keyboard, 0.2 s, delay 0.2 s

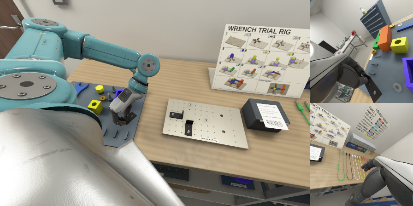R 548 172 21, 0 100 1, 77 -1 64, 96, tips 15 -12 123, 21 106 124, 4 106 125. L -117 436 292, -7 100 -7, 72 10 68, 0, tips 16 -39 124, 21 -54 125, 4 -52 126. Base. Head 50 50. Camera 517, 0 76 65, 100 0 0

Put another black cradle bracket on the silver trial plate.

L> d55 w17 q6
